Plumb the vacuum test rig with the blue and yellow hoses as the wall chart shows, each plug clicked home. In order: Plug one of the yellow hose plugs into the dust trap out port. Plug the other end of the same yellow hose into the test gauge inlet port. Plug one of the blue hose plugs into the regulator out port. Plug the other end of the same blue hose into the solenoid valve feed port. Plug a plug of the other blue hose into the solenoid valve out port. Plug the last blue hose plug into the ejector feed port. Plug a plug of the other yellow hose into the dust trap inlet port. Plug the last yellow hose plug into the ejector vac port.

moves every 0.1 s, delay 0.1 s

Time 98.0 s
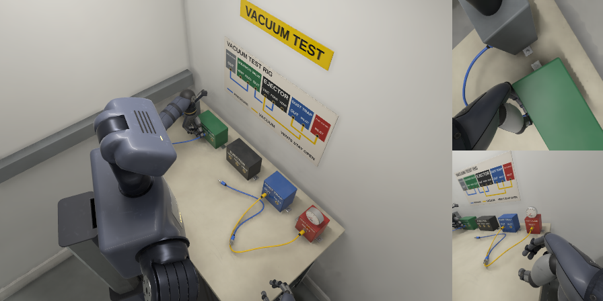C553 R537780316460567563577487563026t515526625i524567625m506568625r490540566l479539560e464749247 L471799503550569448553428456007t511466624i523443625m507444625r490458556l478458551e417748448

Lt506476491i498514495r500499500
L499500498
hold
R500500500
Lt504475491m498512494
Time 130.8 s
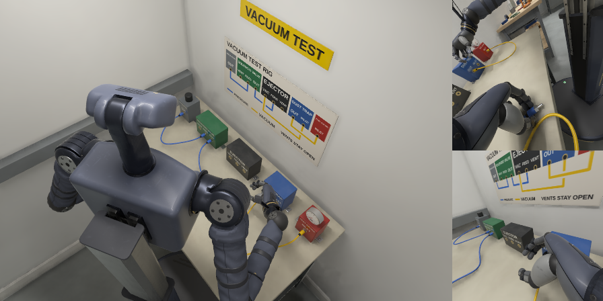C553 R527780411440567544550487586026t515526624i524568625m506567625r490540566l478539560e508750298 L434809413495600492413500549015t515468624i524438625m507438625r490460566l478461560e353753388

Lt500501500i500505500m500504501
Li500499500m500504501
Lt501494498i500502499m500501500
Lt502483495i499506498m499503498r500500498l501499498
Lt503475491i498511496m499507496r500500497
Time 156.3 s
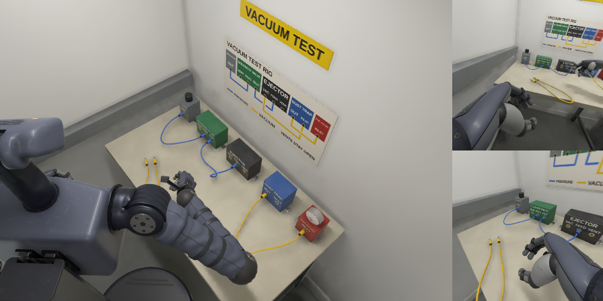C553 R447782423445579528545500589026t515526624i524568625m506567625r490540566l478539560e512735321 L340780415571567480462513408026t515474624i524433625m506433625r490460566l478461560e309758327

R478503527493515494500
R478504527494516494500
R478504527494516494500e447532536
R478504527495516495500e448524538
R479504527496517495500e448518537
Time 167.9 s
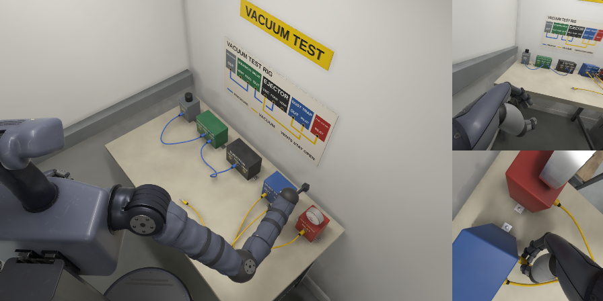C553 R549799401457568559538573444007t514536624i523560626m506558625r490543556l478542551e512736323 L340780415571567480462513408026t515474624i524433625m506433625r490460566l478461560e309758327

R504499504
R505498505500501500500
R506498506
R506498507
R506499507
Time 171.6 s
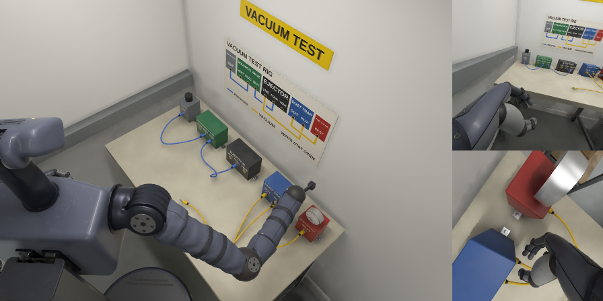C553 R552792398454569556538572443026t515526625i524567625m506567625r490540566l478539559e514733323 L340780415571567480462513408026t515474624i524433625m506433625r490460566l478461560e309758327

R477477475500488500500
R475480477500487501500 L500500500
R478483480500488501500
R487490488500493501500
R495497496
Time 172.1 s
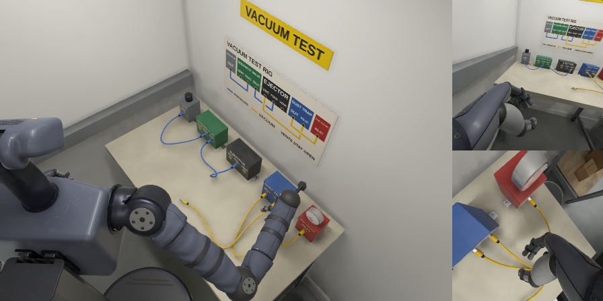C553 R540781385444569546549572452026t515526625i524567625m506567625r490540566l478539559e511729308 L339780415571567480462513409026t515474624i524433625m506433625r490460566l478461560e309758327

hold
hold
R493500503504494496500 L511500509500504500500
R485500505508489492500 L522500520500507501500
R479501507509487490500 L530500528500509501500
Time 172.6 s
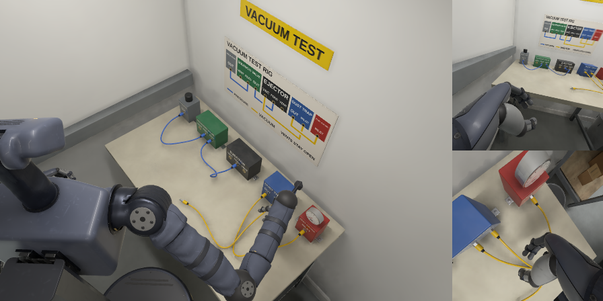C553 R537781385443569545555572458026t515526625i524567625m506567625r490540566l478539559e510729306 L343780418571567477458513410026t515474624i524433625m506433625r490460566l478461560e309758329

R476501509509487489500 L535500532500509501500
R473501510509487490500e486503485 L538500535500509500500
R470500510509487490500 L540499535500509500500
R469500510509487490500 L539499534501508500500
R468501510508487490500 L537500533501508500500
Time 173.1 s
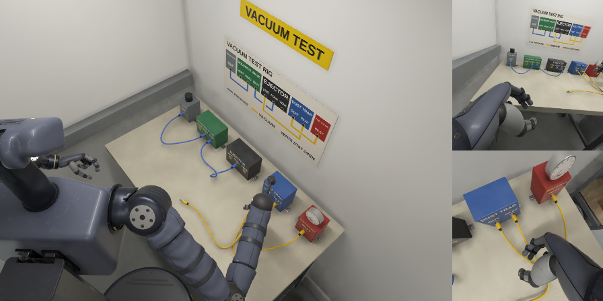C553 R523782391446573543575564486026t515526625i524567625m506567625r490540566l478539559e502732298 L363780435565567465443512419026t515474624i524433625m506433625r490460566l478461560e313761353

R468501511508486490500 L532500529500508499500
R469500511508486490500 L526500523500508499500
R469500510507486489500 L515500513500505500500
R468501510507486489500
R468501510507486490500e493503496
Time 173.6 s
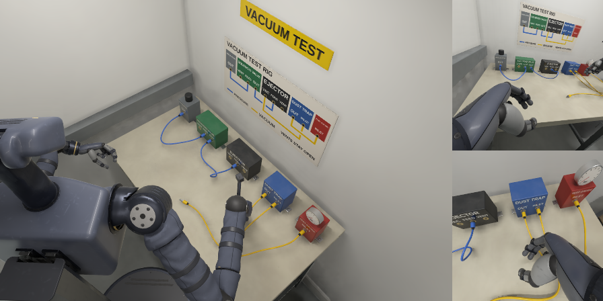C553 R506783396451577539587548515026t515526625i524567625m506567625r490540566l478539559e494734293 L376780447560567456433513427026t515474624i524433625m506433625r490460566l478461560e321758373

R468501509506486490500e494503497
R469502510506486490500e493504499
R469503511506486490500e493505500
R469504511505486490500e493507502
R469503510505485490500
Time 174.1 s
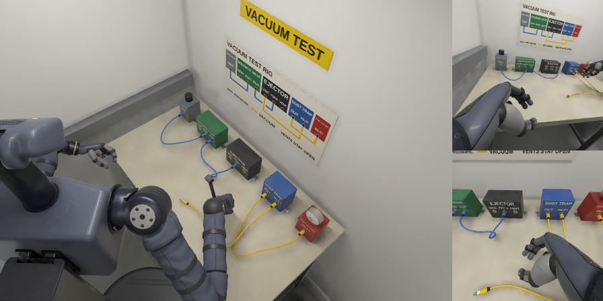C553 R489784402456582536586527543026t515526625i524567625m506567625r490540566l478539559e491737292 L376780446561567457434513426026t515474624i524433625m506433625r490460566l478461560e320759373

R470504510505485490500
R470505510504485490500
R471507510503485490500
R472508510503484490500
R475509509503484490500
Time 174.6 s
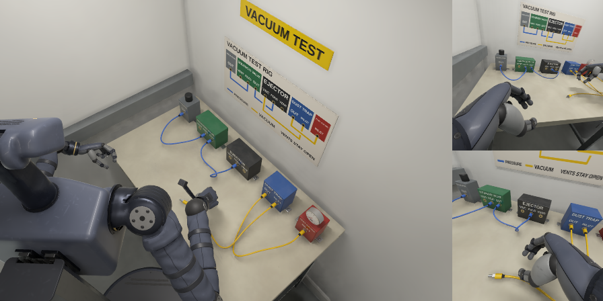C553 R473787407463588530573508567026t515526625i524567625m506567625r490540566l478539559e487742296 L376780446561567457434513426026t515474624i524433625m506433625r490460566l478461560e320758373

R478509508503484490500
R482510505502484491500e510500510
R487510504502485492500e513498509
R493507502501491495500e508499506
Re503500502
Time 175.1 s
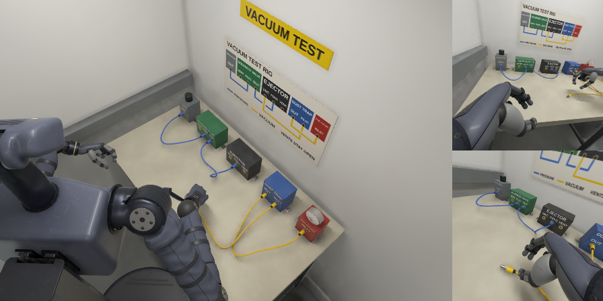C553 R464793411471592525551494586026t515526625i524567625m506567625r490540566l478539559e491743301 L376780446561567457434513426026t515474624i524433625m506433625r490460566l478461560e320758373

hold
hold
hold
hold
hold
R495510504496500495500
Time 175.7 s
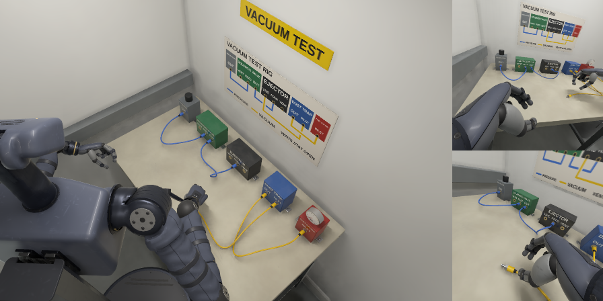C553 R464793411471593524551493586026t515526625i524567625m506567625r490540566l478539559e491743301 L376780446561567457434513426026t515474624i524433625m506433625r490460566l478461560e320759373

R489519507492501490500
R487523508490501489500
R489523507490501489500
R493520505490500489500
R495516503491500489500
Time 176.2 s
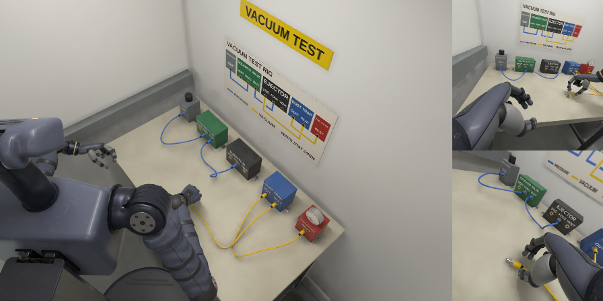C553 R460802413486598512551497586026t515526625i524567625m506567625r490540566l478539559e483753310 L376780446561567457434513426026t515474624i524433625m506433625r490460566l478461560e320759373

R498513501494501493500
R499511500
R500508500e502499502
R500504500e504498501
R501502500e502499500
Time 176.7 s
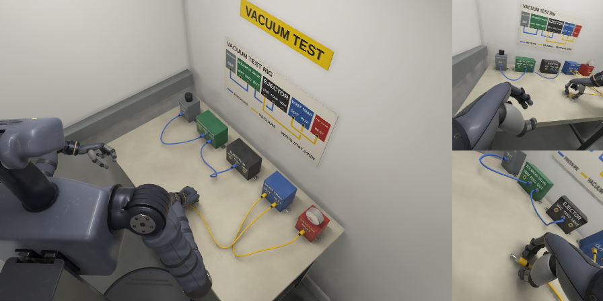C553 R459809414496600503552500586026t515526625i524567625m506567625r490540566l478539559e478757316 L375780446561567457434513426026t515474624i524433625m506433625r490460566l478461560e320758373

Re500500499
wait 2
Rt500506500i500495500m500496500
hold
Ri500495500m500496500
Rt500506499i500495500m500496500
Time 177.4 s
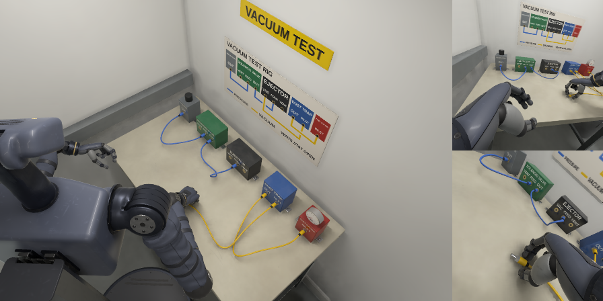C553 R459809414496600503552500586020t515528625i524563625m506564625r490540566l478539559e479756316 L376780446561567457434513426026t515474624i524433625m506433625r490460566l478461560e321758373

Rt500506499i500495500m500496500
Ri500495500m500496500
Rt499500500i500499500m500496500
Rm500496501
R500502499m500496501
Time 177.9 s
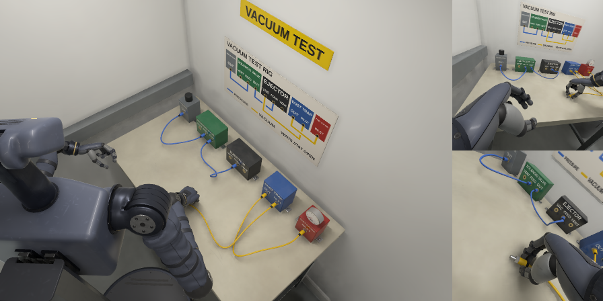C553 R459809414496600503552500586011t515532625i524559626m506558625r490540566l478539559e479756316 L376780446561567457434513426026t515474624i524433625m506433625r490460566l478461560e321758373

Rm500495500
Rt501507498i499496499m500499499
Rt501517495i498491497m500494496r500500497l501500498
Rt502525491i498488495m499491494
Rt503525490i498487495m499490494r500500497l501500497
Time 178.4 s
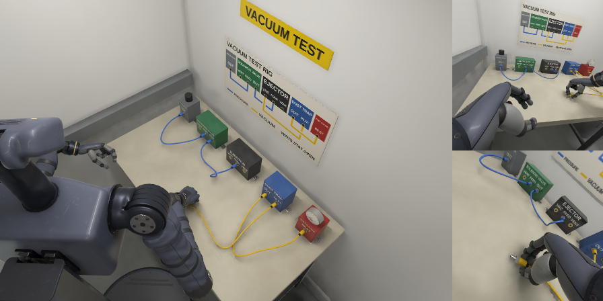C553 R459809414496600503552499586010t515532624i524558625m506555625r490540566l478539559e479756316 L376780446561567457434513426026t515474624i524433625m506433625r490460566l478461560e320758373

Rm499490495r500500497
Rt503524491r500500497l500500498
Rr500500497l500500498
Rr500500497l500500498
hold
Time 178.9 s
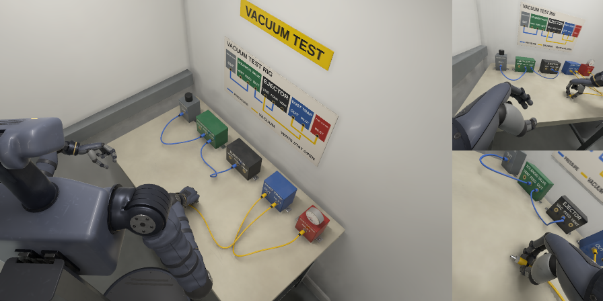C553 R459809414496600503552499586007t515534624i525557625m505555625r490540561l479540555e479756316 L376780446561567457434513426026t515474624i524433625m506433625r490460566l478461560e321758373

R500497500r500501497l500501498
R501488500
R501482501501503501500
R501482501501510502500t503524491m500489495r499501499l500501499
R501483502502515503500
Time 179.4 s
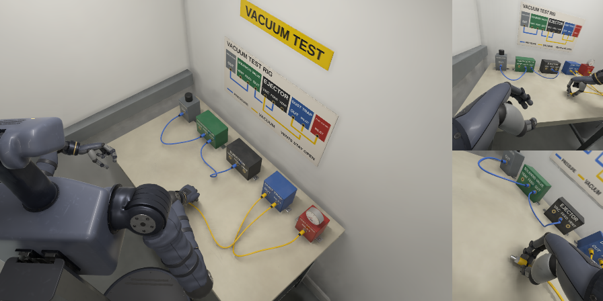C553 R459805414496600503553499585007t515534624i525557625m505555625r491541557l479541552e479756316 L376780446561567457434513426026t515474624i524433625m506433625r490460566l478461560e320758373

R502483503502518503500
R503483504502519503500r500502499l500501499
R504483505502519503500e481508511
R505483507501519504500e494507518
R506484509501519504500e498507522
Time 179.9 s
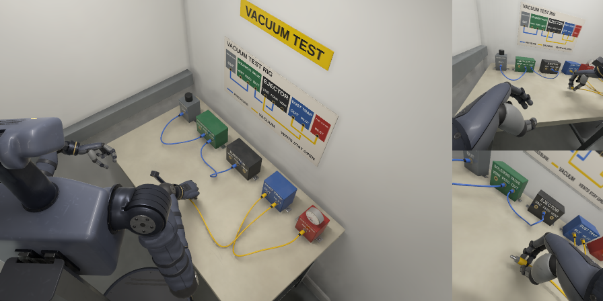C553 R460796416492599509578501563007t515534624i525557625m506556625r490543556l478542551e467760318 L376780446561567457434513426026t515474624i524433625m506433625r490460566l478461560e320758373

R508485511501518504500e501506526
R509486512500518504500e500505528
R510487514500519504500e502503530
R509489515500519505500e497503530
R511492516500518505500e490504529 L500500500
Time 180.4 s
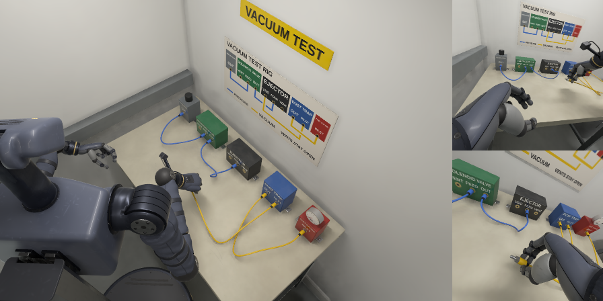C553 R464788422488598515594507532007t515534624i525557625m506556625r490543556l478542551e467763332 L376780446561567457434513426026t515474624i524433625m506433625r490460566l478461560e320758373

R512495516500518505500e486504528
R512496517499519505500
R512498517499519504500
R511500517499518504500
R512502517499518505500
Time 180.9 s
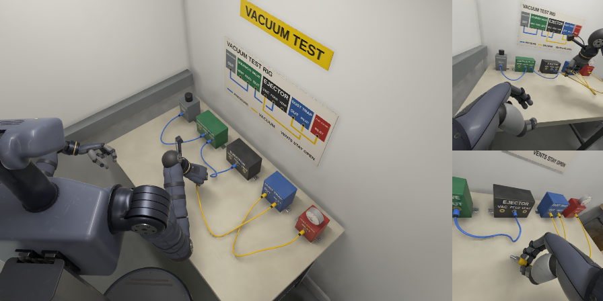C553 R471785431485597519599516498007t514534624i525557625m506556625r490543556l478542551e460765348 L376780446561567457434513426026t515474624i524433625m506433625r490460566l478461560e320759373

R512503517499518505500
R512505516499519505500
R512506516499519506500
R511507515498518506500
R510508514498518505500e497492525
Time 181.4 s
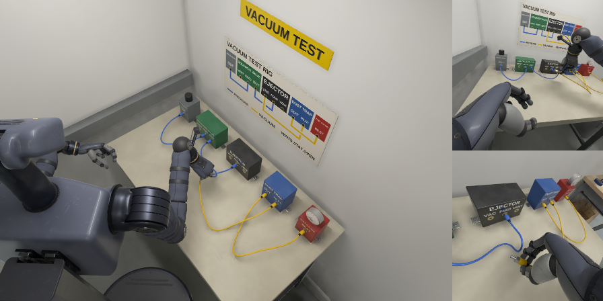C553 R477787440482596523590526464007t514534624i525557625m506556625r490543556l478542551e454762363 L376780446561567457434513426026t515474624i524433625m506433625r490460566l478461560e320759373

R510509512498518505500
R509509510498518505500
R507509509498518506500
R506508508497518506500
R505508506497518505500
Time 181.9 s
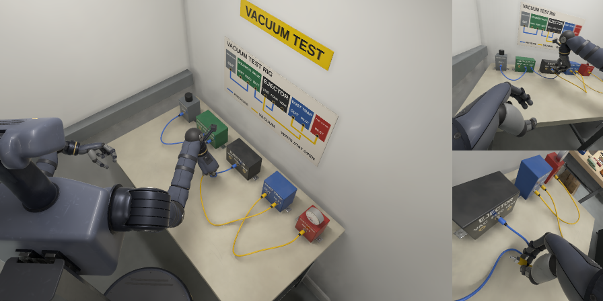C553 R482792447480595526569532435007t514534624i525557625m506556625r490543556l478542551e452758376 L376780446561567457434513426026t515474624i524433625m506433625r490460566l478461560e320759373

R504506504498514504500
R502503502499507502500
hold
hold
hold
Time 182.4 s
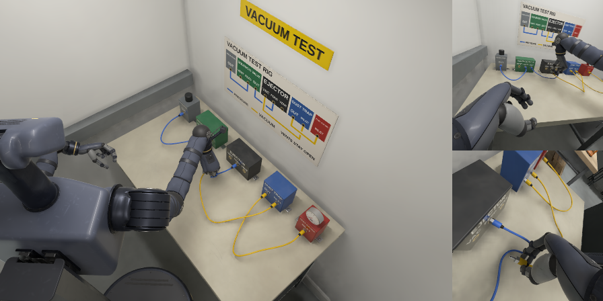C553 R484795449479594526553533422007t514534624i525557625m506556625r490543556l478542551e451754382 L376780446561567457434513426026t515474624i524433625m506433625r490460566l478461560e320759373

hold
hold
hold
hold
R512503509501501500500
R524507519501501499500
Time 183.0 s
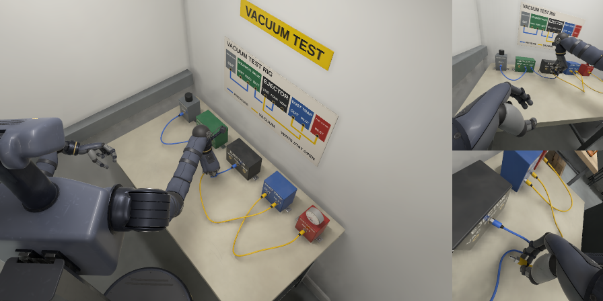C553 R484795449479594527553534422007t514534624i525557625m506556625r490543556l478542551e451755382 L376780446561567457434513426026t515474624i524433625m506433625r490460566l478461560e320759373

R529509524501502499500
R528509523502502499500
R522505517
R515501511
R509499507500500499500
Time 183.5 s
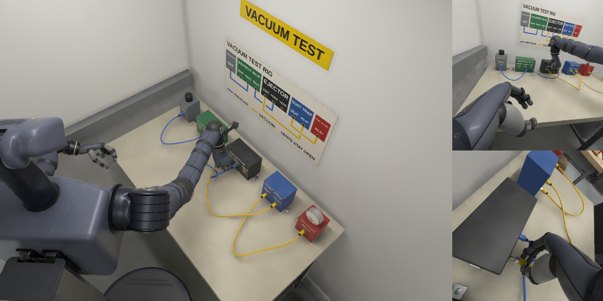C553 R497799460481594529551534421007t514534624i525557625m506556625r490543556l478542551e460747392 L376780446561567457434513426026t515474624i524433625m506433625r490460566l478461560e320759373

R506499505
R505500504
R505500504
R505499504500501500500
R505498505
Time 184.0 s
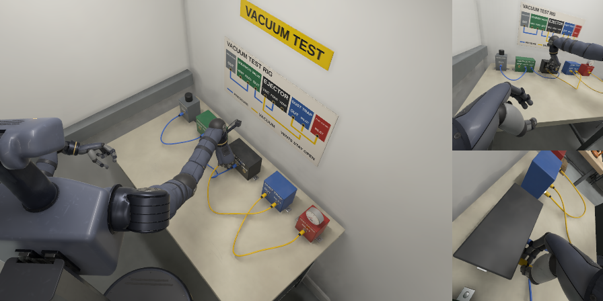C553 R500799462482594528552534421007t514534624i525557625m506556626r490543556l478542551e463744395 L376780446561567457434513426026t515474624i524433625m506433625r490460566l478461560e320759373

R506498506
R508499507501501500500
R507499506
R508498507
R508498508
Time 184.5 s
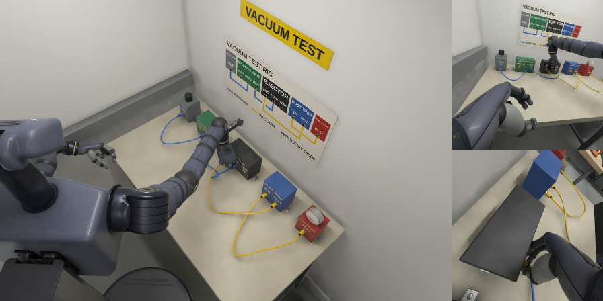C553 R502799464481594528550534420007t512535624i525557625m505556626r490543556l478542551e465742397 L375780446561567457434513426026t515474624i524433625m506433625r490460566l478461560e320759373

R509498508
R510498508501501499500 L502501502
R510498509
hold
R507498507
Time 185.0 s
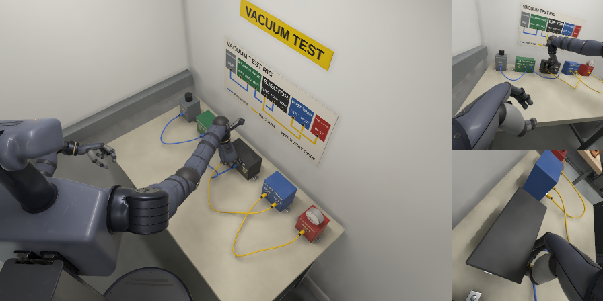C553 R503798465481594528549533420007t511535623i525557625m505557626r490543556l478542551e466739399 L375780446561567457434513426026t515474624i524433625m506433625r490460566l478461560e320759373

hold
hold
R504499503501500499500
R501500500500500500500
R499500499
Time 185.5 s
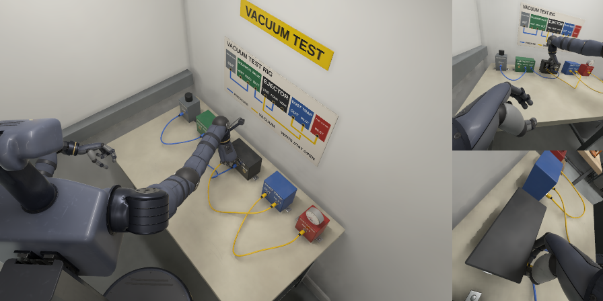C553 R503798464481594528549533420007t511535624i525557625m505557626r490543556l478542551e466740399 L375780446561567457434513426026t515474624i524433625m506433625r490460566l478461560e321759373

R498500498
R498500498
hold
hold
Re505501497
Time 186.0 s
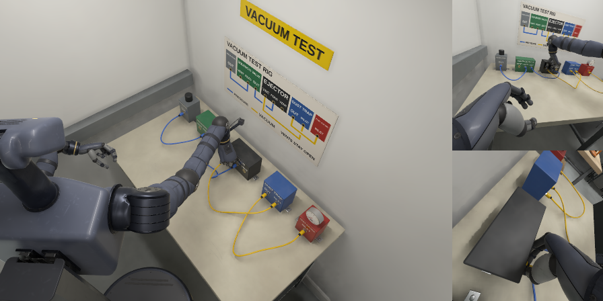C553 R503798464481594528549533420007t512535624i525557625m506556626r490543556l478542551e465741398 L376780447561567457434513426026t515474624i524433625m506433625r490460566l478461560e321759373

Re513502494
R499500499e518502493
Re519501493
Re519499493
Re519497494
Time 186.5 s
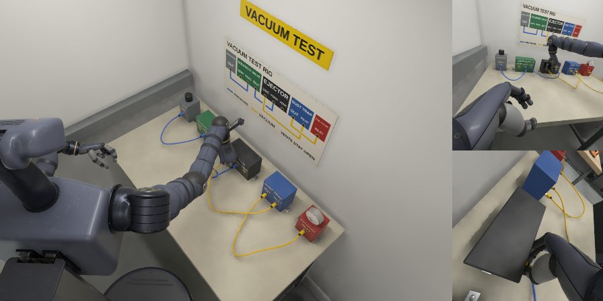C553 R503798464482594528549533420007t513535624i525557625m506556626r490543556l478542551e472741396 L376780446561567457434513426026t515474624i524433625m506433625r490460566l478461560e321759373

Re519496495
Re519495495
Re519494496
Re518492497
Re517491497
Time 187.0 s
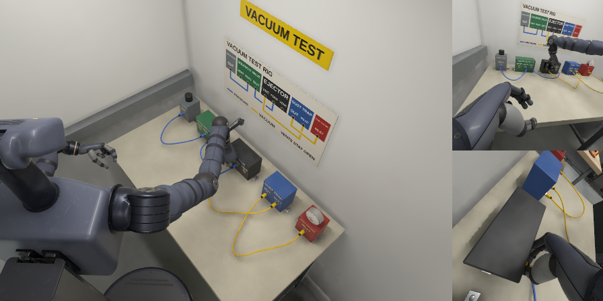C553 R503799464482594528549533420007t513535624i525557625m506556626r490543556l478542551e482739393 L376780446561567457434513426026t515474624i524433625m506433625r490460566l478461560e320759373

Re517490498
Re517489499
Re516488500
R499499499e515488500
Re514487501
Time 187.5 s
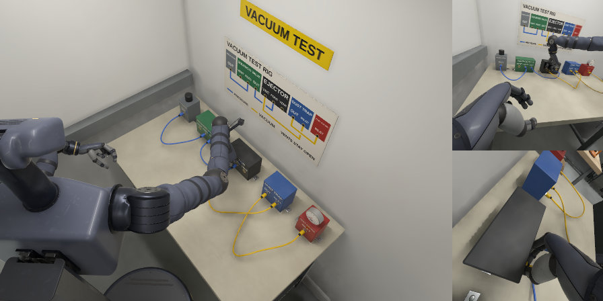C553 R503799464482594528549533420007t513535624i525557625m506556626r490543556l478542551e491733393 L376780446561567457434513426026t515474624i524433625m506433625r490460566l478461560e320759373

Re513486502
Re512485502
Re510485503
Re509484504
Re508484505
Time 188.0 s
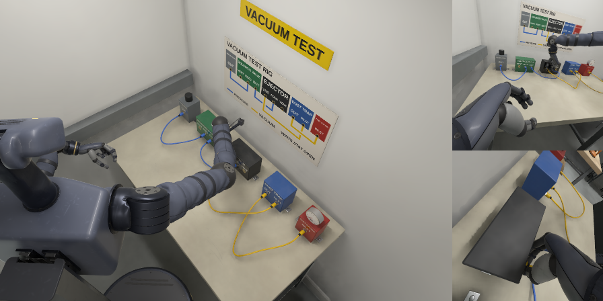C553 R503799464482594528549533420007t513535624i525557625m506556626r490543556l478542551e498726394 L376780447561567457434513426026t515474624i524433625m506433625r490460566l478461560e321759373

Re507485504
Rt504517494i497493497m500493495r500499502l500499501
R499499500t503503498i499503499m500503498r500499504l501498505
Rt503493500i500509500m500510499r500496507
Rt502491500i500510500m500511500r500498507
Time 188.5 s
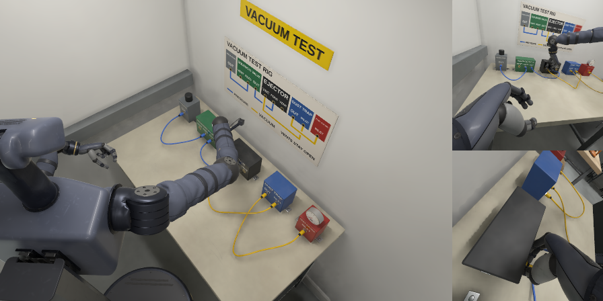C553 R502799464481594527549533420010t513534623i524559625m506558624r490542559l478541554e500720396 L376780446561567457434513426026t515474624i524433625m506433625r490460566l478461560e321758373

Rt502491501i500508501r500499505l500500502
Rt500496501i499503500r500501503l500500502
Rt500500501m500503501r500500502
Rl500500502
Rt500501500
R501498499
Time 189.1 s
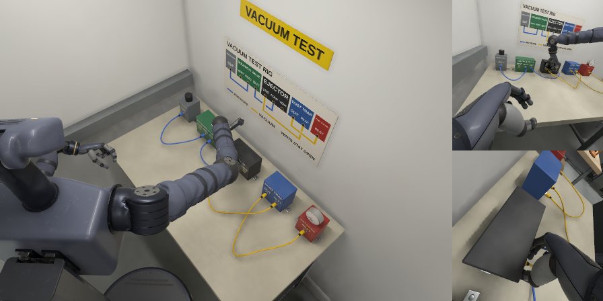C553 R502798464481594528549533420026t515526625i523567625m506567625r490540566l478540558e500720396 L376780446561567457434513426026t515474624i524433625m506433625r490460566l478461560e320758373

R501490495m501502501l500499501
R499480489500499500500
R494472483500495500500m501500500
R489469477500490500500m500499500l501500500e527486479
R484468472499486500500e527483478
